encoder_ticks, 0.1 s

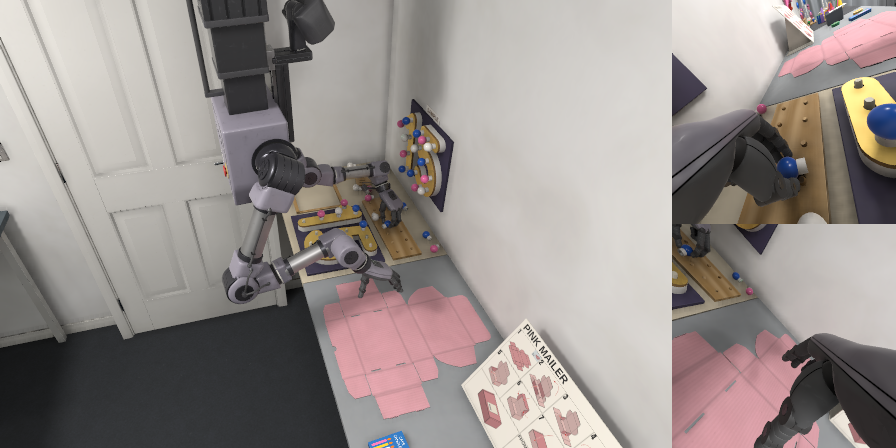R joints -33 8 138 0 -68 0, 295 -303 964, 1 -11 -99, 100 8 0, 96, tips 15 -12 123, 26 105 124, 5 106 125, -16 106 122, -40 102 103. L joints 25 -1 61 39 -77 -68, 531 141 834, -10 -11 -99, -42 90 -5, 26, tips 15 -23 125, 22 -64 126, 5 -65 126, -11 -40 66, -27 -37 59. Torso joints 583. Base. Camera -141 -1256 2082, 23 74 -63, 95 -32 -2
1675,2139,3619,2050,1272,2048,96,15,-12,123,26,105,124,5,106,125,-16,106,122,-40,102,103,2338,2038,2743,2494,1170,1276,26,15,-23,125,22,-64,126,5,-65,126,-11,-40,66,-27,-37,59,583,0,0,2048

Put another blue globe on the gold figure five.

1675,2139,3619,2050,1272,2048,96,15,-12,123,26,105,124,5,106,125,-16,106,122,-40,102,103,2338,2038,2743,2494,1170,1276,9,16,-38,121,22,-59,124,5,-59,123,-11,-40,63,-27,-38,57,583,0,0,2048
